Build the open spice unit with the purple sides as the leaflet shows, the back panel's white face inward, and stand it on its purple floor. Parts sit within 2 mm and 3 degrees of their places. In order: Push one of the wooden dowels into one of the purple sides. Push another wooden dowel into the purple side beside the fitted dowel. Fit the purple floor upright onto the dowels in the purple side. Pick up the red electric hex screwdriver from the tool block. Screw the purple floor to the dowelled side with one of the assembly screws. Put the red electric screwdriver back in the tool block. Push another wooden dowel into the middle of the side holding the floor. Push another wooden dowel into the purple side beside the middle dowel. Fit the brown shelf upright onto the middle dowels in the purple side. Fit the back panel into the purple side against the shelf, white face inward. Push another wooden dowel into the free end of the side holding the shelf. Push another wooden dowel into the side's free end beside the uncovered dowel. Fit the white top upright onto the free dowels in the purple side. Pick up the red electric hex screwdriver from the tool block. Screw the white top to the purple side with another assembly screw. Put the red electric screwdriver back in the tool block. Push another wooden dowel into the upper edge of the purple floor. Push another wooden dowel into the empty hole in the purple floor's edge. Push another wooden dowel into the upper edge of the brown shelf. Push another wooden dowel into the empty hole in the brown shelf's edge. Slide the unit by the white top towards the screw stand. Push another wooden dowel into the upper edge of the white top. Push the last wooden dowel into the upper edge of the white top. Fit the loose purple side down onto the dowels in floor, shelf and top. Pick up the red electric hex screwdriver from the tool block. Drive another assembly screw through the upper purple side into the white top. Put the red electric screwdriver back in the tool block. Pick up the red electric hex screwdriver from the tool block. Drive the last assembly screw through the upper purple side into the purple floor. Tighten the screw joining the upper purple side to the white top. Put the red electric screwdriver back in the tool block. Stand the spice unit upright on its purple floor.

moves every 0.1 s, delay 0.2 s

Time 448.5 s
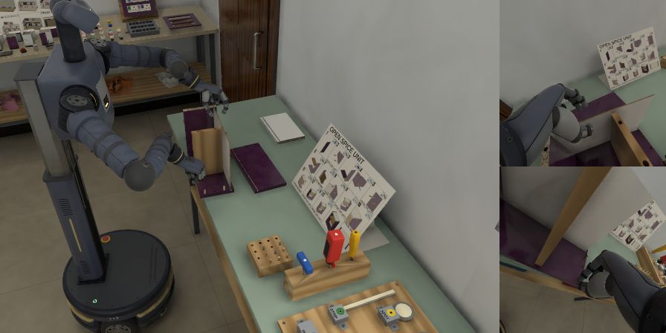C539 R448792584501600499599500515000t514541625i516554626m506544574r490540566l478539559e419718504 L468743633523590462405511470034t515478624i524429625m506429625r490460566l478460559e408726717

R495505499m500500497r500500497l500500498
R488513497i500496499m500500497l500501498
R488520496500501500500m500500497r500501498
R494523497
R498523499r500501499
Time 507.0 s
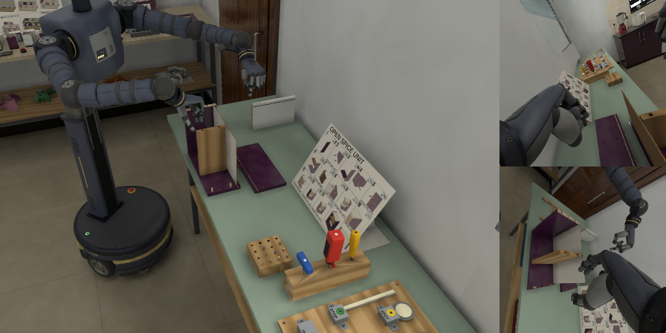C539 R449725581532594490531500595045t515517625i524577626m506577625r490540566l479539560e352691572 L499725631497594465450529581000t521456580i518452625m506457575r490460566l478461560e443701731

B503500435
B503500442
R501500501 B503500449
L501500502 B502500458
R501500502 B502500466
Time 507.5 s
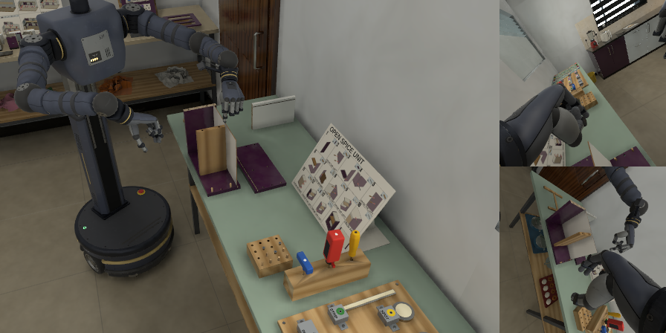C539 R415725551529594482554500584045t515517625i524577626m506577625r490540566l479539560e320691568 L476724587488594467472529592000t521456580i518452625m506457575r490460566l478461560e447701698

R501499502 B501500475
B501500484
R502499502 L502500502 B500500493
R502500502500499500500 L502500502
hold
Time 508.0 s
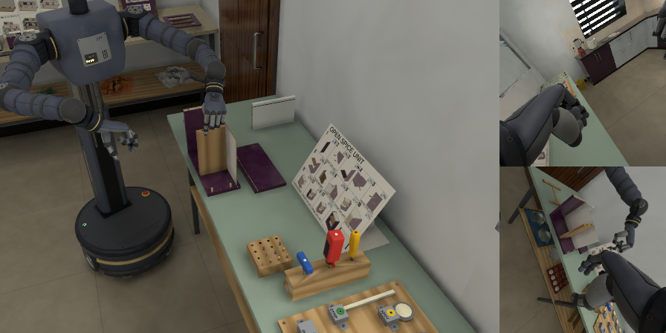C539 R398725541527594479563500577045t515517625i524577626m506577625r490540566l479539560e305691568 L463724570484594469483529594000t521456580i518452625m506457575r490460566l478461560e447701683

hold
hold
hold
hold
Lt500499506i499493502m500500503
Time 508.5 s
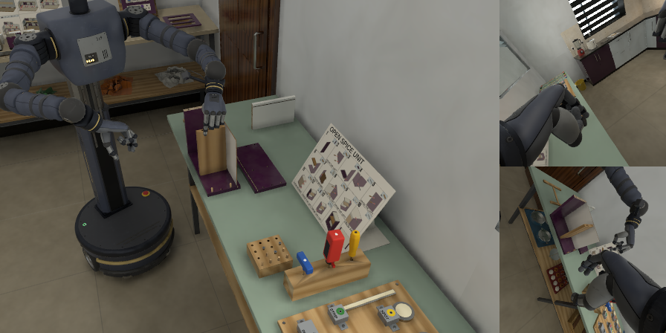C539 R398726541527594479563500578045t515517625i524577626m506577625r490540566l479539560e305691569 L463724570484594468483529594000t521456580i518452625m506457575r490460566l478461560e447701683

Lt498506527i499477504m499499517
Lt496529542i502458503m498481540
Lt495548536i506452498m499450545l501500500
Lt496549517i505467497m501441532
Lt498529502i505485497m502455511
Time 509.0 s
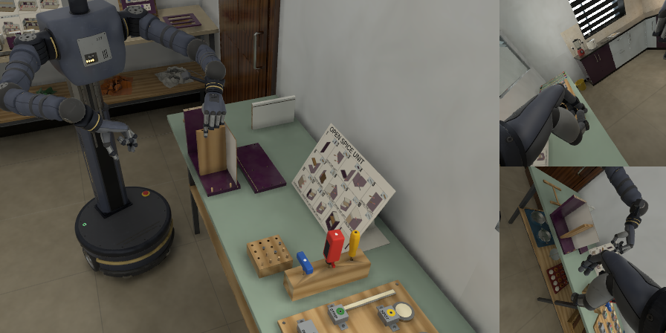C539 R398726541527594479563500578045t515517625i524577626m506577625r490540566l479539560e305691569 L463724570484594468483529594003t519462606i517432629m505455594r490460566l478461560e447701683

Lt500513498i503491497
Lt500506499i502493498m500493499
hold
hold
L508505520502499498500t500495502i500503501m500503500
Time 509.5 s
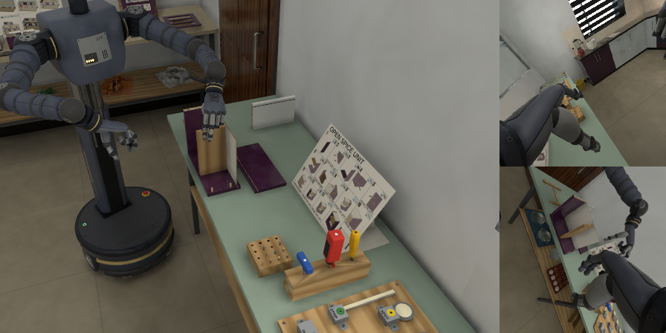C539 R398726541527594479563500578045t515517625i524577626m506577625r490540566l479539560e305691569 L463724570484594468483529594096t515511623i524398626m506395626r490460566l479461560e447701683

L517511540504498495500t500486502i500512501m500512500
L522514550504497494500t500485501i500512501
L521513550504497495500t500489500i500510500m500512500
L520514549505497495500t500492499i500509499m500512500
L519514547505498495500t500488500i500510500m500512500e511499542
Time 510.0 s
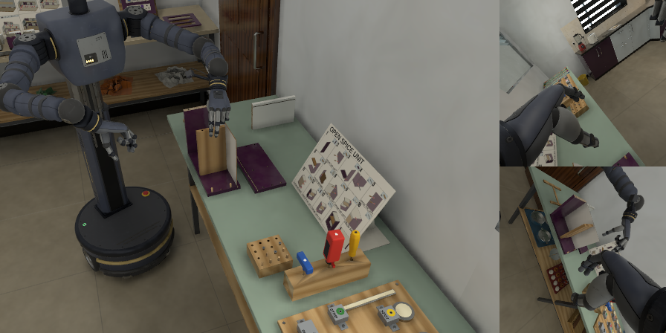C539 R397726541527594479563499578045t515517625i524577626m506577625r490540566l479539560e305691569 L467728580489595472483526595086t515503625i524404626m506401625r490460566l479461560e453704696

L519514546505498494500t500488500i500510500m500512500
L520513547505497494500t500496500i500501500m500501500
L520513548505497495500t500488499i499505500m500505499r500500498l500499498
L521513548504498495500t500498500i500505500m500504500r499500500l501500500
L521514547505498495500t500491499i500507499m500507499r500500499l500500499
